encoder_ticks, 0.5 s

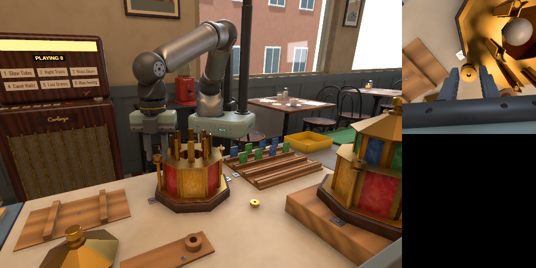R joints -39 55 -49 73 41 69 -37, 657 136 130, 0 0 -100, -42 91 0, 31. Torso joints 535. Base. Camera 1059 485 362, -84 -45 -32, -47 89 -2
1608,2674,1495,2883,2517,2835,1632,31,535,0,0,2048

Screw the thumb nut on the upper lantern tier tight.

1683,2622,1651,2881,2380,2790,970,31,535,0,0,2048
